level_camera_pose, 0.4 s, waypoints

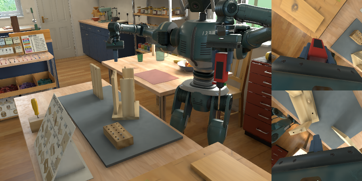R -150 410 1598, -1 100 -5, -100 -1 6, 0. L 303 279 895, -5 99 -13, -79 4 62, 42. Base. Camera 737, -2 37 93, 100 5 0
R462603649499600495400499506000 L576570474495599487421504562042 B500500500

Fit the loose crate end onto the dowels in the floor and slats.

R462603650499600495400499506000 L576569474495599487421504562032 B478455531
